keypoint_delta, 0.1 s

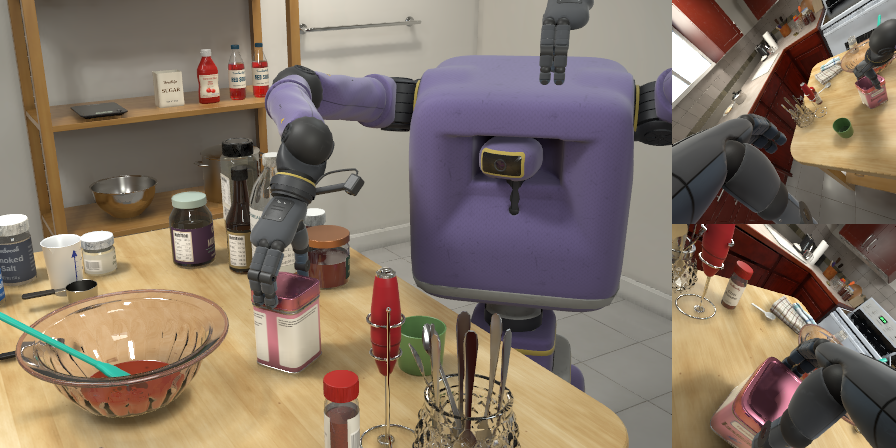R -79 432 992, 1 100 3, -52 3 -86, 76, tips 17 -3 106, 26 88 107, 7 88 107. L 310 168 1135, 0 100 0, 28 0 96, 83, tips 17 11 104, 26 -92 107, 7 -92 107. Camera 552, -1 33 94, 100 2 0

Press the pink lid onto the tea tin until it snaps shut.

R501497500492501486507500512t501534499i500475500m500486501 L500500501501499500501499500
